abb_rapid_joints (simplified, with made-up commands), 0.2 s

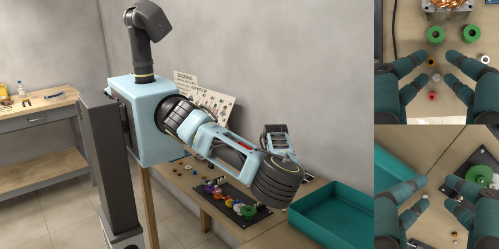R joints 39 70 -57 129 -112 87 99, 355 -256 112, 0 0 -100, -71 70 0, 20, tips 19 -19 131, 19 18 131, -19 18 131, -19 -18 131. L joints 118 137 -128 83 -80 49 -146, 227 662 44, 55 2 -84, 4 -100 0, 21, tips 19 18 131, 19 -18 131, -19 -18 131, -19 18 131. Torso joints 798. Base. Camera -250 -930 727, 39 85 -36, 89 -45 -8
T_ROB_R: MoveAbsJ [39.5,70.3,-57.2,128.5,-111.9,87.4,98.9], v10, fine, tool0;
T_ROB_R: g_MoveTo 20.3;
T_ROB_R: Set_thumb [18.6,-18.5,131.1];
T_ROB_R: Set_index [18.6,18.0,130.8];
T_ROB_R: Set_middle [-18.6,18.3,130.5];
T_ROB_R: Set_ring [-18.6,-18.2,131.2];
T_ROB_L: MoveAbsJ [118.4,136.6,-127.6,83.2,-80.4,48.9,-145.7], v10, fine, tool0;
T_ROB_L: g_MoveTo 20.6;
T_ROB_L: Set_thumb [18.8,18.4,130.8];
T_ROB_L: Set_index [18.6,-18.3,131.1];
T_ROB_L: Set_middle [-18.6,-18.2,131.2];
T_ROB_L: Set_ring [-18.6,18.2,131.4];
Set_torso [798.4];
Set_base [0.0,0.0,0.0];

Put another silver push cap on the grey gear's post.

T_ROB_R: g_MoveTo 20.2;
T_ROB_R: Set_thumb [18.6,-18.1,130.9];
T_ROB_R: Set_index [18.6,18.1,130.8];
T_ROB_R: Set_middle [-18.6,18.1,130.2];
T_ROB_R: Set_ring [-18.6,-18.1,131.3];
T_ROB_L: MoveAbsJ [121.0,136.1,-131.1,80.4,-80.0,47.4,-147.8], v80, fine, tool0;
T_ROB_L: g_MoveTo 20.3;
T_ROB_L: Set_thumb [18.8,18.6,130.9];
T_ROB_L: Set_index [18.6,-18.0,131.2];
T_ROB_L: Set_middle [-18.6,-18.4,131.3];
T_ROB_L: Set_ring [-18.6,18.1,131.4];
Set_base [0.0,0.1,0.0];
